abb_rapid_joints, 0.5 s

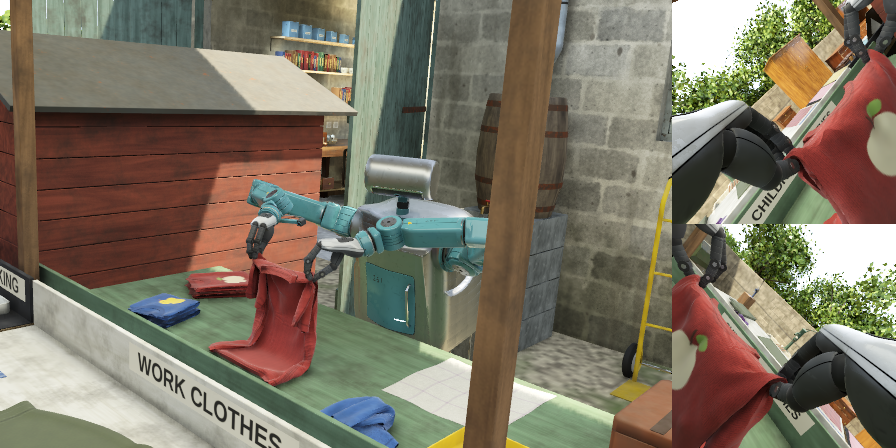R joints 127 57 -96 124 54 -45 59, 578 -124 242, 44 26 -86, 75 43 51, 0, tips 15 42 123, 17 57 126, 3 52 124. L joints 145 51 -117 124 49 -38 74, 578 110 242, 44 -25 -86, -75 42 -50, 0, tips 16 -42 122, 22 -57 125, 5 -56 124. Torso joints 169. Base. Camera 1673 1310 718, -68 -70 -20, -73 68 6
T_ROB_R: MoveAbsJ [126.8,56.9,-95.9,124.3,54.2,-44.6,59.0], vmax, fine, tool0;
T_ROB_R: g_MoveTo 0.0;
T_ROB_R: Set_thumb [15.2,42.4,122.9];
T_ROB_R: Set_index [16.7,57.2,125.7];
T_ROB_R: Set_middle [3.3,52.2,123.6];
T_ROB_L: MoveAbsJ [144.8,50.7,-117.0,124.3,48.9,-37.5,74.4], vmax, fine, tool0;
T_ROB_L: g_MoveTo 0.0;
T_ROB_L: Set_thumb [16.4,-41.7,122.4];
T_ROB_L: Set_index [22.2,-56.7,125.2];
T_ROB_L: Set_middle [4.8,-56.1,124.1];
Set_torso [168.7];
Set_base [0.0,0.0,0.0];

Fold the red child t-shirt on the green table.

T_ROB_R: MoveAbsJ [127.1,56.7,-96.0,124.2,54.7,-44.9,58.6], vmax, fine, tool0;
T_ROB_R: Set_thumb [18.1,65.0,112.1];
T_ROB_R: Set_index [19.4,37.4,117.5];
T_ROB_R: Set_middle [4.5,47.7,121.4];
T_ROB_L: MoveAbsJ [145.0,50.7,-117.1,124.2,49.3,-37.4,74.0], vmax, fine, tool0;
T_ROB_L: Set_thumb [18.2,-62.7,112.4];
T_ROB_L: Set_index [20.0,-39.7,117.9];
T_ROB_L: Set_middle [4.6,-50.8,121.7];
